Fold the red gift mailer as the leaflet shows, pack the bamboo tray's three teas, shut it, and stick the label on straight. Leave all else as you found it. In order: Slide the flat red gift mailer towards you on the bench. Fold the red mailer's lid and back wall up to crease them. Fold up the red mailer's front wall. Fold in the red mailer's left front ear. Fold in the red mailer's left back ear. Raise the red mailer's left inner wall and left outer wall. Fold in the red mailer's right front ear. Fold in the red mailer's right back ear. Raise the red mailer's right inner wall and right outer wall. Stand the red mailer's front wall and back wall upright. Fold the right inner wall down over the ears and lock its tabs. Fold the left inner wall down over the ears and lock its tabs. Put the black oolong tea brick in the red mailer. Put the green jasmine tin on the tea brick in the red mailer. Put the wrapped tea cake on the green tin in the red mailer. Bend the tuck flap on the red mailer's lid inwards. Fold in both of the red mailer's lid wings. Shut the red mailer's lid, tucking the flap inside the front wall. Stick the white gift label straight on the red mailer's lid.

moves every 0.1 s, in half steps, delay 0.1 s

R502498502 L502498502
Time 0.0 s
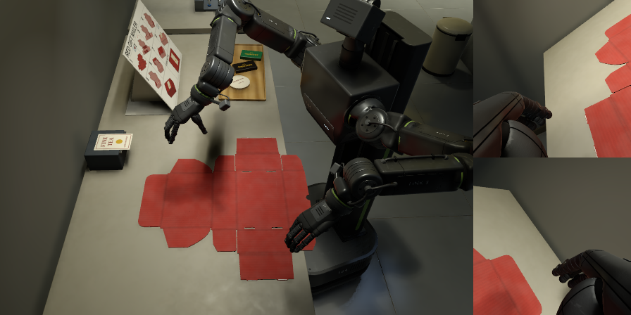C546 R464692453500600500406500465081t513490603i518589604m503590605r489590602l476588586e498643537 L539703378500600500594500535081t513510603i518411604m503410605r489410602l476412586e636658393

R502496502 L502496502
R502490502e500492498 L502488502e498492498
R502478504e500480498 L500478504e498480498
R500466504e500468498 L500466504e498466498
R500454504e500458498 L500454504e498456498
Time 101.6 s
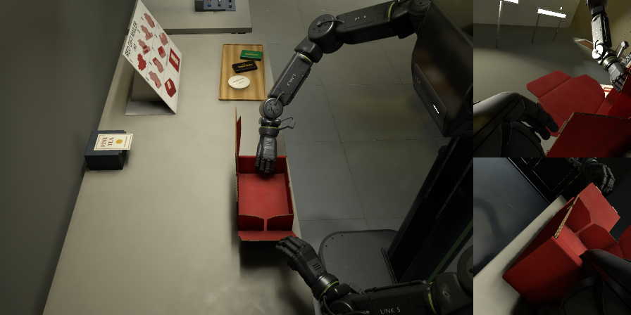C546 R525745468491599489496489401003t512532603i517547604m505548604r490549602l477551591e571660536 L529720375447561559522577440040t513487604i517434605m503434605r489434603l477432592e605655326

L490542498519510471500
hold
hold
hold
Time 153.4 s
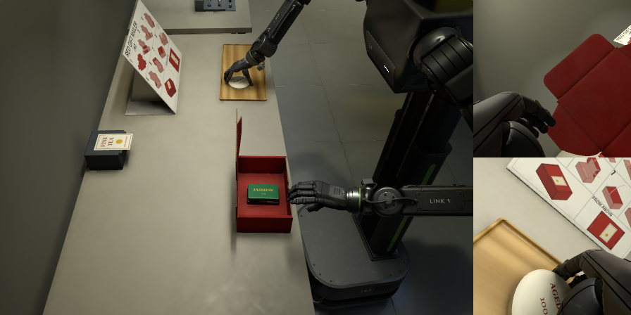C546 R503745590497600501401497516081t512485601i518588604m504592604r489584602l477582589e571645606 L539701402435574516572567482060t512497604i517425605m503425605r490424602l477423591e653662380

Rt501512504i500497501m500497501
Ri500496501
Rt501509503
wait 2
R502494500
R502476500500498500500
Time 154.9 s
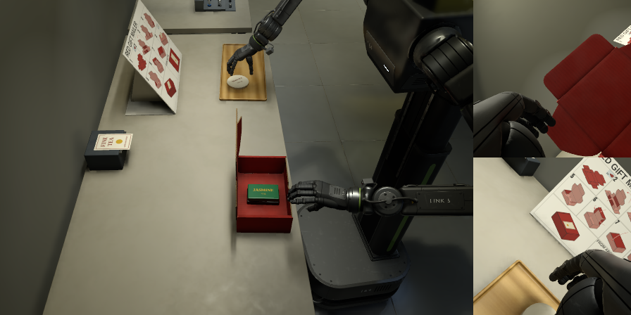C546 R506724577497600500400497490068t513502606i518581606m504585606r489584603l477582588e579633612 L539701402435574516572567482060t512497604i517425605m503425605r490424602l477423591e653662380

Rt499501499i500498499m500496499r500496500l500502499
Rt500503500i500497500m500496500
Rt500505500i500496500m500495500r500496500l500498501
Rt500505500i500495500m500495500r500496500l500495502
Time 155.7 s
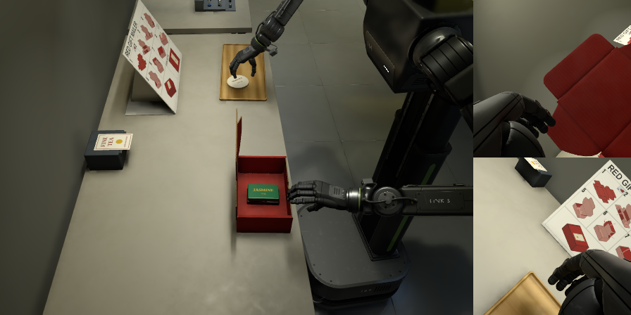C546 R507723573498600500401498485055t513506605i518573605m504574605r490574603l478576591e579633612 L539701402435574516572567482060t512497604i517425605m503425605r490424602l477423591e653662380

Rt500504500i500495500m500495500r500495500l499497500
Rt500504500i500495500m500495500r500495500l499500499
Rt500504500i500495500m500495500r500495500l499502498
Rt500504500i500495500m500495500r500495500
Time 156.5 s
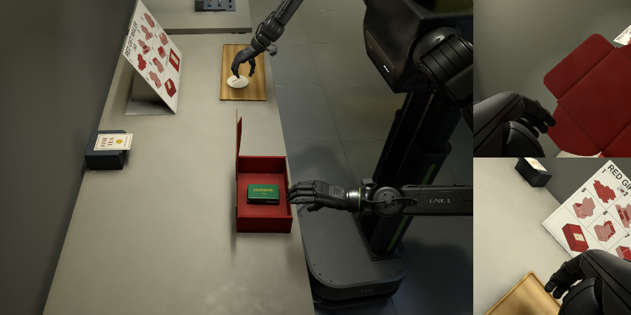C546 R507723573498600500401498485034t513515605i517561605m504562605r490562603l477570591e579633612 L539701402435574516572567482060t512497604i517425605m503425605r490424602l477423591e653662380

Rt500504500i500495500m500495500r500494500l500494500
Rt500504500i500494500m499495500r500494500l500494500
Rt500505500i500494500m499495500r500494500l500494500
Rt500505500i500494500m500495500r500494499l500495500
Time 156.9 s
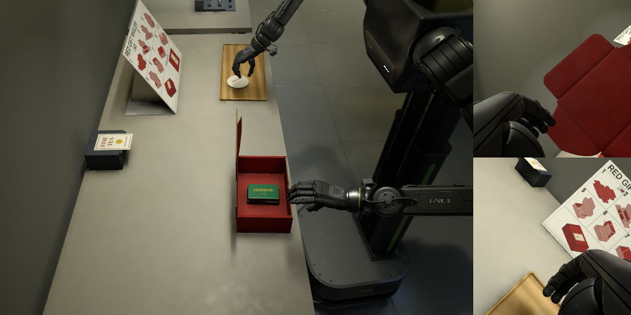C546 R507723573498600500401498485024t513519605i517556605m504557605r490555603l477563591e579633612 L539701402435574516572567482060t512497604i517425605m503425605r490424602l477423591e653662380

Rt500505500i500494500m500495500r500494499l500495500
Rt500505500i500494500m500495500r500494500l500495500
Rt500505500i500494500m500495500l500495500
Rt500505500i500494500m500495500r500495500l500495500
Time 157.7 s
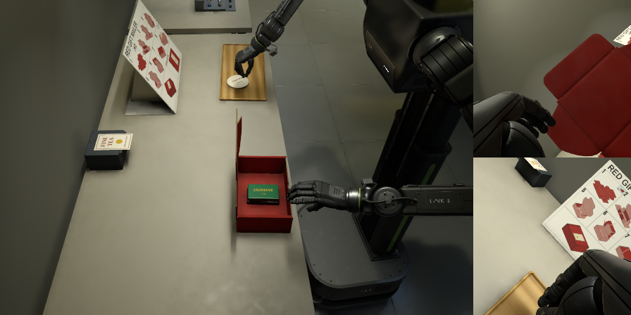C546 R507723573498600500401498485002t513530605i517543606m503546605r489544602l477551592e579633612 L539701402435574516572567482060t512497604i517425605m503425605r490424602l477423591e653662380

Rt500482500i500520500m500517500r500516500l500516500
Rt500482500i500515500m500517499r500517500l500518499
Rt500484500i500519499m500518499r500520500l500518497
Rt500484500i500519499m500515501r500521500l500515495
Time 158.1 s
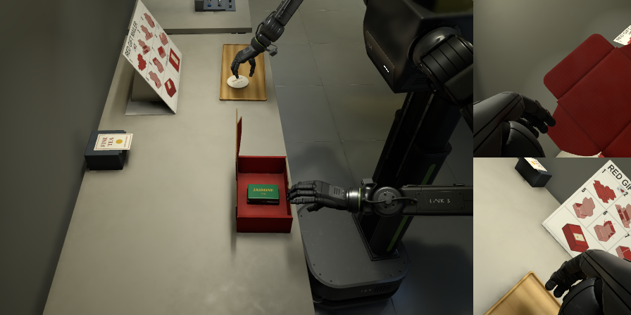C546 R507723573498600500401498485045t513510605i518567606m503568606r489566603l476571592e579633612 L539701402435574516572567482060t512497604i517425605m503425605r490424602l477423591e653662380

Rt500483497i500519497m500519498r500516498l501511495
Rt500481493i500518493m500516495r500516496l501512493
Rt500482492i500517490m500519491r500518491l499516487
Rt498483490i500519488m500519488r500521487l497516485
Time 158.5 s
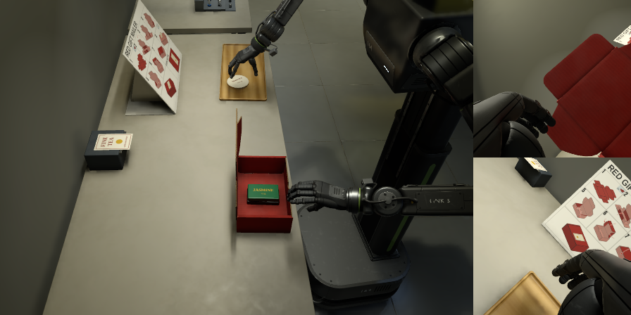C546 R507723573498600500401498485081t513489603i517590604m503591604r489590601l477588586e579633612 L539701402435574516572567482060t512497604i517425605m503425605r490424602l477423591e653662380

Rt499486489i500514489m500514490l498511489
Rt500492492i500509492m500508493
Ri500505495r500503497
Ri500503497
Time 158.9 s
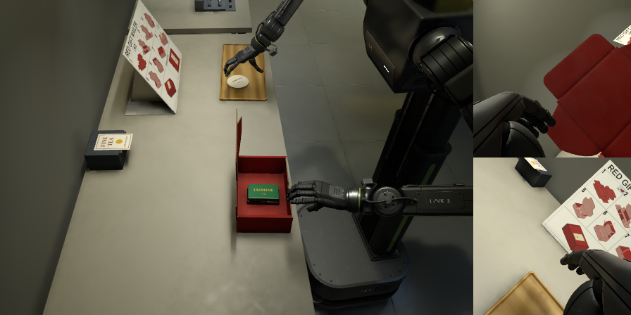C546 R507723573498600500401498485081t512470590i517607593m503609592r489610589l475601574e579633612 L539701402435574516572567482060t512497604i517425605m503425605r490424602l477423591e653662380

R498504512500504500500t500504504i500492506m500496504r500495504l501495505
R489516538500516500500t500509508i500491506m500490508r500489509
R480530567500526500500t500511509i500492506m500489509r500489509l501495505
R474540585500534500500i500494504m500495504r500495504
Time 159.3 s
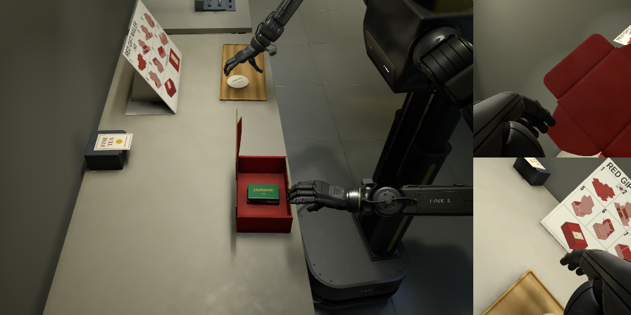C546 R507724574498600500401498486081t512471591i517606594m503608593r489608590l476599577e578634612 L539701402435574516572567482060t512497604i517425605m503425605r490424602l477423591e653662380

R472548587500538500500t500502502i500498501m501500500r500497502
R478560573500538500500t500499498i500495502m500498500
R485568550500534500500t500496497i500499500m500497501
R493566528500524500500t500501501
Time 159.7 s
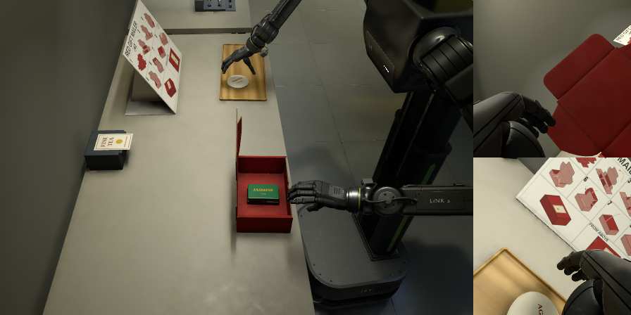C546 R502731587498600500400498506081t512480598i517598599m503601599r489599597l477596580e576637610 L539701402435574516572567482060t512497604i517425605m503425605r490424602l477423591e653662380

R498558512t500505502i500498501m500499500
R502554504t501500500i500501500m500500501
R502546500t500501500m500501500
Rt500507503i500498501m500498501
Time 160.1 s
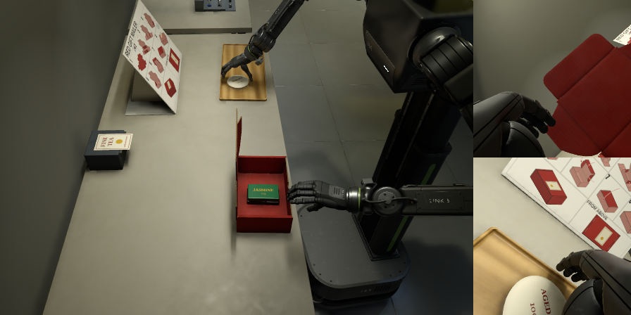C546 R501740591498600500401498516081t513482599i517597599m503598600r489599597l477596580e572643607 L538701402435574516572567482060t512497604i517425605m503425605r490424602l477423591e653662380

R502514500t500501500i501500500m500500501
hold
Rt500500501i500497502m500497502r500494503l500497503
Rt500502502i500496503m500494503l500496503
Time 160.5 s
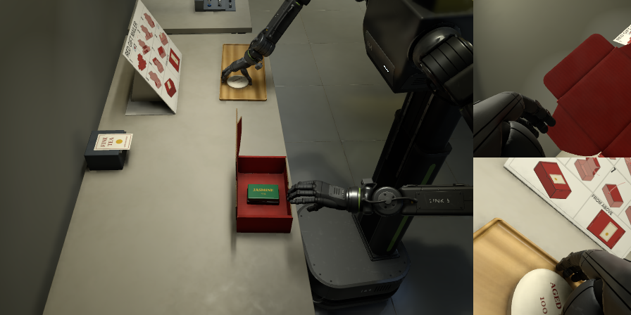C546 R501745591498600500401498517081t513483599i518597599m503598601r489599597l477596580e571646606 L538701402435574516572567482060t512497604i517425605m503425605r490424602l477423591e653662380

Ri500495503m500494503r500494503
Rt500503501i500494503m500495502r500495503l500494504
Rt500506503i500494503m500494502r500496502l500496503
Rt500505502i500495502m500494502r500495501l500496503
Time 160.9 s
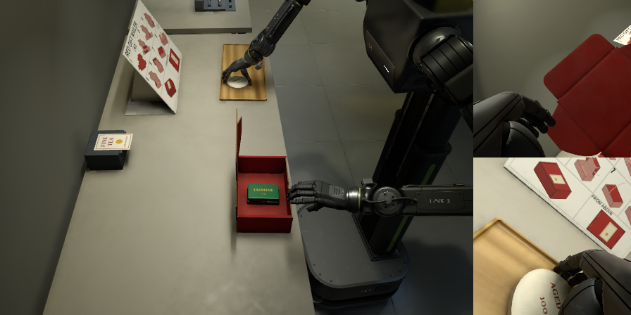C546 R501745591498600500401498517081t513485601i518592603m503594604r489592601l477591584e571646606 L539701402435574516572567482060t512497604i517425605m503425605r490424602l477423591e653662380

Rt500501500i500496501r500495500l500497502
Rt500498499i500501500m500495501r500495500l500497502
Ri500502499m500495501r500495500l500497502
Rr500495500l500496502
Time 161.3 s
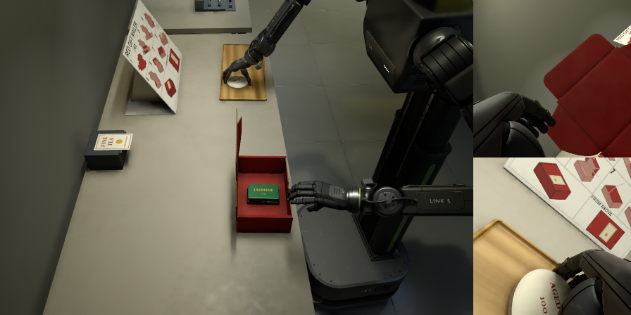C546 R501745591498600500401498517081t513486602i518588604m503591604r489585602l477586587e571646606 L539701402435574516572567482060t512497604i517425605m503425605r490424602l477423591e653662380

Rr500495500l500496502
Ri500501500r500501500
Ri500501500r500501500l500498501
Rl500497501
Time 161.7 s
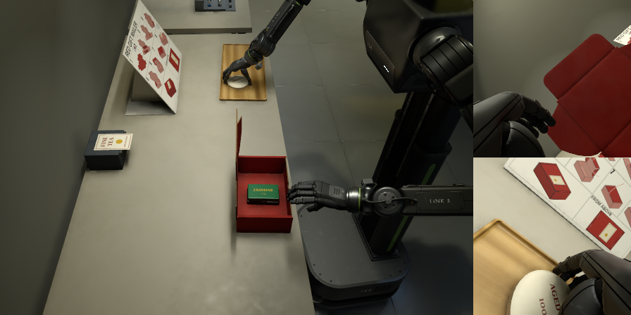C546 R501745591498600500401498517081t513485601i518591603m503591604r489582602l477582589e572646606 L539701402435574516572567482060t512497604i517425605m503425605r490424602l477423591e653662380

Rt500509503i500496501m500498500r500503500l500504498
Rt500517505i499492503m500496501
Rt500523505i499490503m500493502r500501500
Rm500493501r500498500
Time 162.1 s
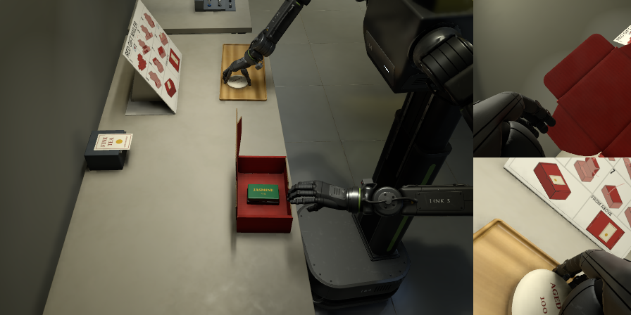C546 R501745591498600500401498517081t513488602i518588604m503590604r489585602l477584588e572646606 L539701402435574516572567482060t512497604i517425605m503425605r490424602l477423591e653662380

Rt501524504i500486503m500490501r500497501l500498501
Rt501523504i500485504r500496501l500496502
hold
hold
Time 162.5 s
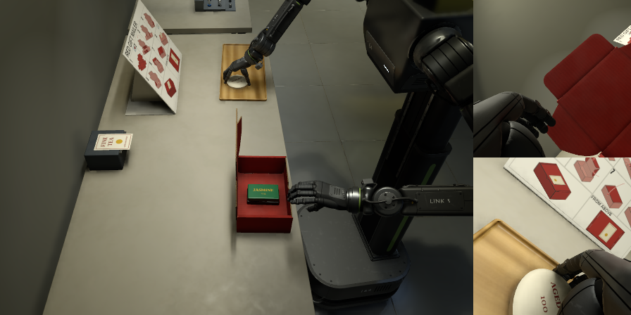C546 R501745591498600500401498517081t512490603i518588605m503588605r489585602l477582589e571646606 L539701402435574516572567482060t512497604i517425605m503425605r490424602l477423591e653662380

Ri499486503r501498500
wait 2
R502498500
R502492500
R502484500
R502474500
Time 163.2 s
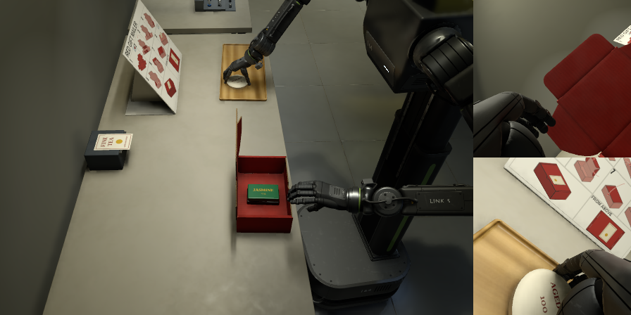C546 R501745591498600500401498517081t513489603i518587605m503587605r489585602l477581589e572645606 L539701402435574516572567482060t512497604i517425605m503425605r490424602l477423591e653662380

R502462500
R502452500
R502442500t500523504r500497501
R502438500
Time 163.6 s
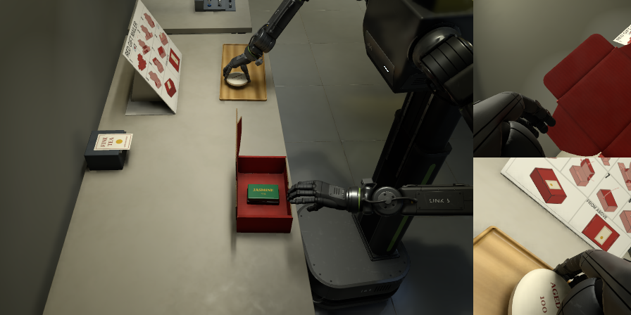C546 R501740591498600500401498517081t513490603i518587605m503587605r489585602l477581589e573642608 L539701402435574516572567482060t512497604i517425605m503425605r490424602l477423591e653662380

R502452500
hold
hold
R502494500
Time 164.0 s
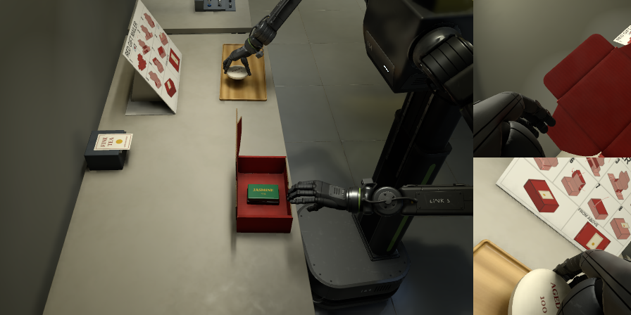C546 R501732591498600500401498517081t513489603i518587605m503587605r489584603l477581589e576638610 L539701402435574516572567482060t512497604i517425605m503425605r490424602l477423591e653662380

hold
hold
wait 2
R509474464500486500500
R516452428500472500500
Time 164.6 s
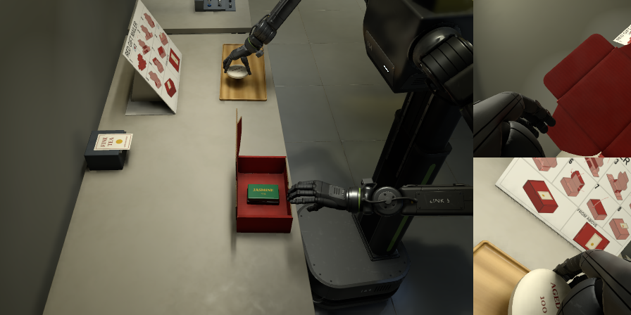C546 R501732591498600500401498517081t513489603i518587605m503587605r489584603l477581589e576638610 L539701402435574516572567482060t512497604i517425605m503425605r490424602l477423591e653662380

R527446391500462502500
R535458373500458500500
R540470363500456500500e490500496
R540478359500454500500e476502491
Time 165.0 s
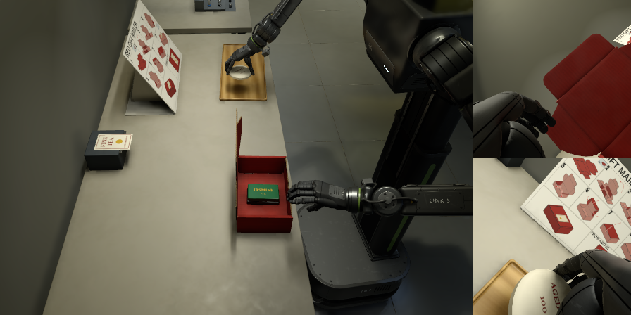C546 R505725577498600500400498500081t513489603i518587605m503587605r489584603l477581589e578635611 L539701402435574516572567482060t512497604i517425605m503425605r490424602l477423591e653662380

R542482359500454500500e470508487
R542484359500454500500
R544484359498454500500
R544482359498456500500t499522504i500487503r500498500
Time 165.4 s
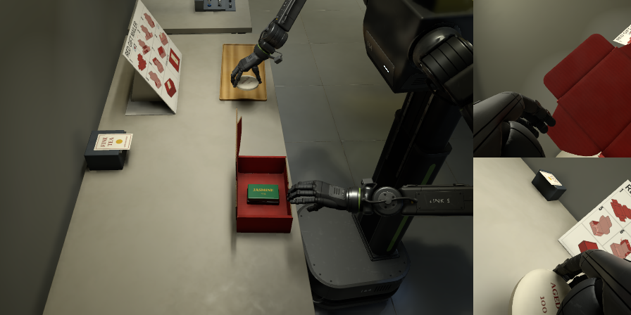C546 R511722555498600500403498476081t513489603i518587605m503587605r489584603l477581589e573636609 L538701402435574516572567482060t512497604i517425605m503425605r490424602l477423591e653662380

R542482359498456500500
R542482359500456500500
R542484359500454500500
R542484361500454500500e431528448
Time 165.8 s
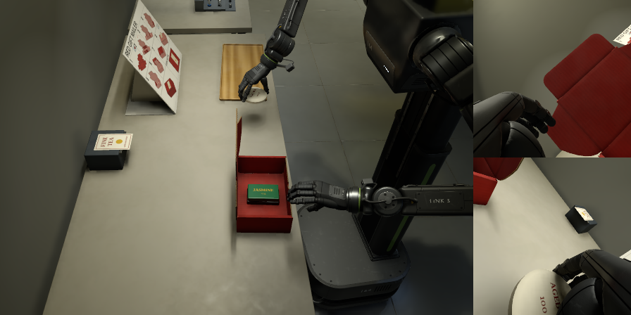C546 R516720536498600499410498456081t513489603i518587605m503587605r489584602l477581589e566641605 L539701402435574516572567482060t512497604i517425605m503425605r490424602l477423591e653662380

R544484359498454498500e424526438
R542482361498456500500e422524428
R542482359500456500500
R540482359500456500500
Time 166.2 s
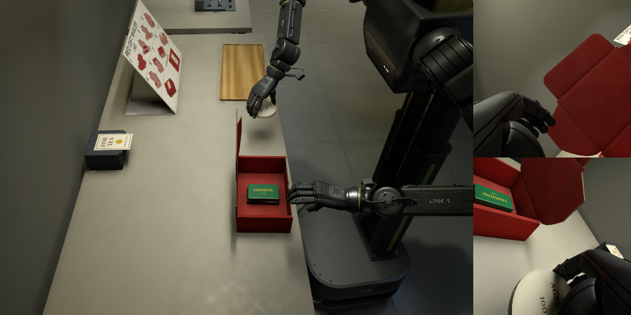C546 R523718511499600499426498433081t513489603i518587605m503587605r489584602l477581589e555646596 L538701402435574516572567482060t512497604i517425605m503425605r490424602l477423591e653663380

R534486359500456500500
R524488357498454500500
R508494358498454500500e425500378
R492496356498454500500e428490368
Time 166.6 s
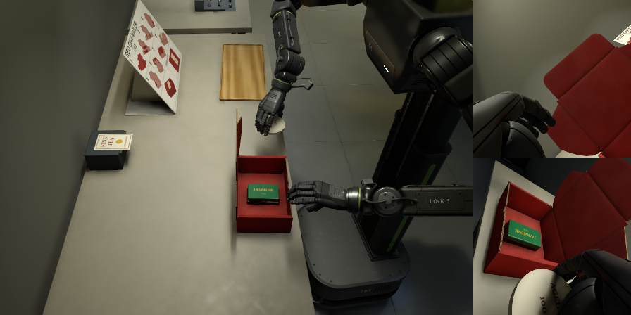C546 R528716491499600499441498419081t513489603i518587605m503587605r489584602l477581589e542649580 L539701402435574516572567482060t512497604i517425605m503425605r490424602l477423591e654662380

R478502357500456500500e434478360
R470504359498456500500e444472353
R466508359498456500500e454462347
R464514363498456500500
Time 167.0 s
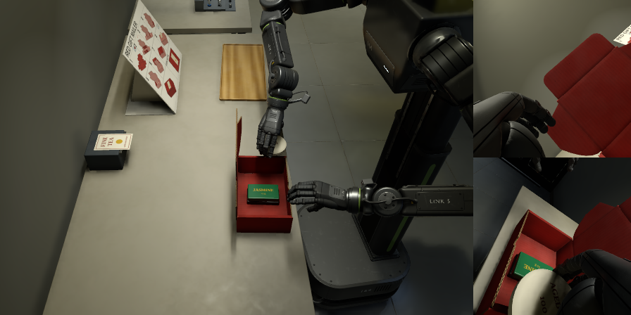C546 R526716465500600499466499406081t513489603i518587605m503587605r489584602l477581589e532647559 L539701402435574516572567482060t512497604i517425605m503425605r490424602l477423591e654662380

R469538379498456500500
R471564399498460502500e506518366
R480586435496472504500e526564411
R487596466e533580445
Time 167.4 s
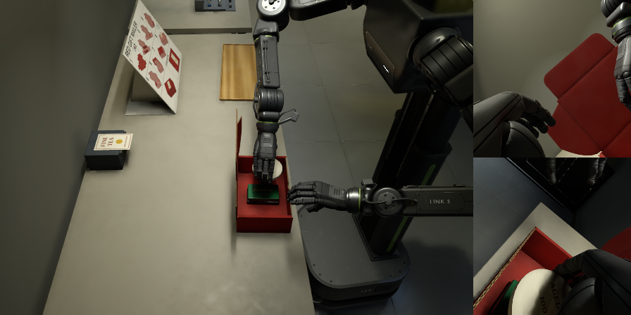C546 R522722445501600500491500400081t513489603i518587605m503587605r489584602l477581589e528643534 L539701402435574516572567482060t512497604i517425605m503425605r490424602l477423591e654662380

R496584492498494502500t500521504m500493501r501497501
R498564502t500516503i499490502m500495500
R500538504t500505501i500497501m500498500r500499500
Rt500499500i500501500m500501500r500501500
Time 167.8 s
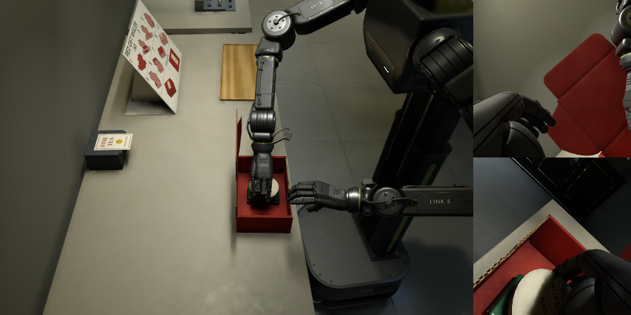C546 R520735441500600499498499400081t513489603i518587605m503587605r489584603l477581589e532654527 L539701402435574516572567482060t512497604i517425605m503425605r490424602l477423591e654662380

Ri500502499m500502500r500502500l500501499
R500502504t500499499m500502500r500503500l500502499
Rt500499499i500502499m500503499r500503500l500503499
Rt500495497i500508496m500507497r500507498l500506497
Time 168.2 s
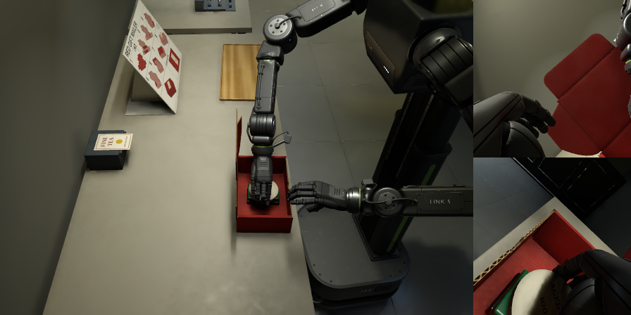C546 R520737440500600498498498400081t513486602i518589604m503589605r489586603l477581589e533656527 L539701402435574516572567482060t512497604i517425605m503425605r490424602l477423591e654662380

Rt500494496i500512493r500509496l500510493
Rt500496498i500512493
Rt502500500i500505497l499507495
Ri500501499r500502499l499505496
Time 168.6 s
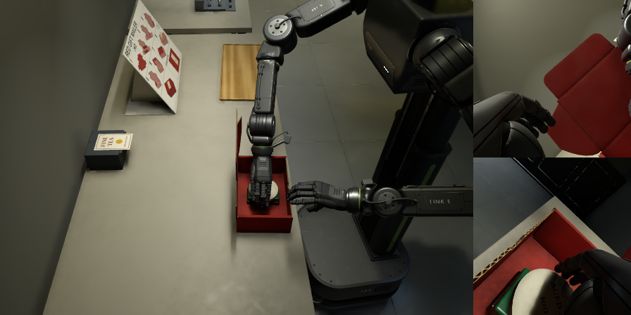C546 R520738441500600499497499400081t513481599i518596601m503595602r489595599l477590584e533656527 L539701402435574516572567482060t512497604i517425605m503425605r490424602l477423591e654663380

Rl499503498
Rt500501500l499503498
Rt498501500
Rt498500500i500503498l500501499
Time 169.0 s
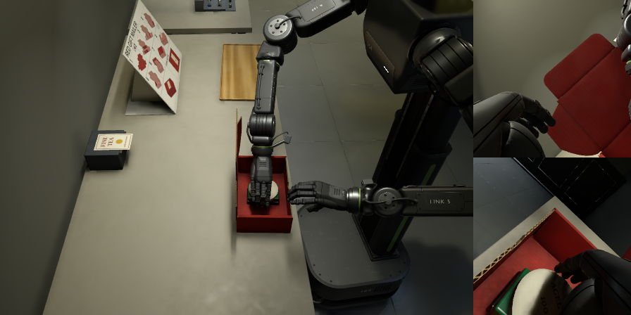C546 R520738441500600499497499400081t515483600i518594602m503596602r489597599l477593582e533656527 L539701402435574516572567482060t512497604i517425605m503425605r490424602l477423591e654662380

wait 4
R502498504
hold
hold
hold
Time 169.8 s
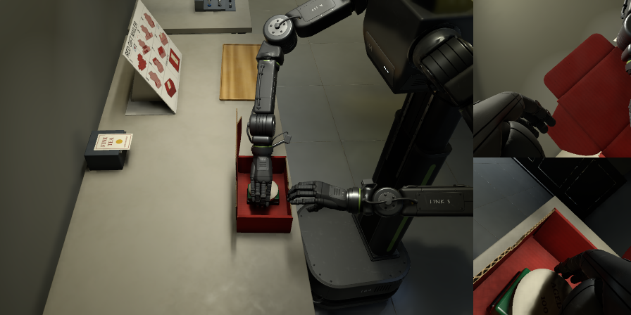C546 R520738441500600499497499400081t513483600i517594602m503596602r489597599l477594581e533656527 L539701402435574516572567482060t512497604i517425605m503425605r490424602l477423591e654662380

R500474504
R500448504
R500418504498498500500
R502404508498500500500t500503502i500495502m500497502r500497502l500497502e473434529
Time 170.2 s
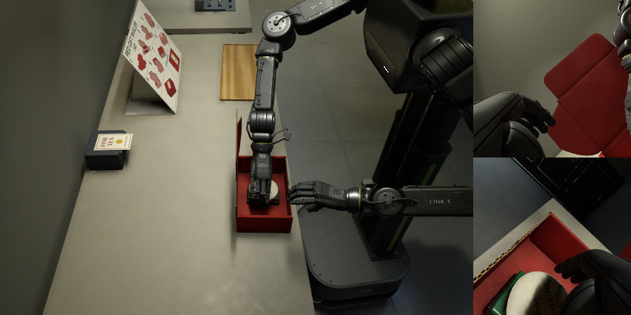C546 R520733441500600499497499400081t513483600i517594602m503596602r489597599l477594581e532654528 L539701402435574516572567482060t512497604i517425605m503425605r490424602l477423591e654662380

R501418538494514504500t500505503i500494503m500494503r500495503l500495504e476442561
R506444572488528506500t500506503r500495503
R509466602482540508500t500506502m500495501r500494502l500496503
R509474614478544511500t500507502i500497501m500498500l500497502
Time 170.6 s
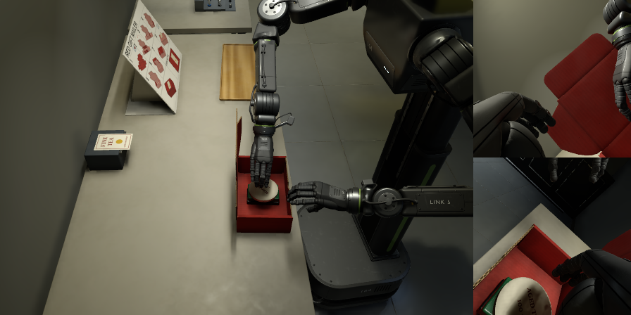C546 R520722447497600495490495401081t513488602i517588605m503590605r489592602l477590584e528646536 L539701401435574516572567482060t512497604i517425605m503425605r490424602l477423591e654662380

R505478618478548513500t500502501i501500500m500498500
R503480618478548513500t500502501i500498501m500498501
R501482618478550515500t500508502i500495502m500496501
R503482620480550515500t500499500i500501500m501500500
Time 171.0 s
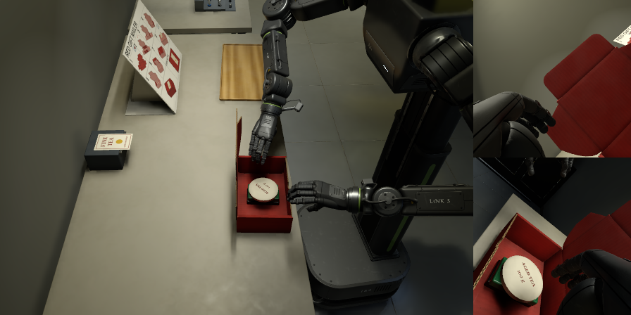C546 R520719463490599486469484406081t513491604i518587605m503588605r489588602l477588586e536656562 L539701402435574516572567482060t512497604i517425605m503425605r490424602l477423591e654662380

R503484620480550515500m500501500e601540619
R503484622480548515500t500495499
R505484620480548513500m500501500
R505486620480548513500
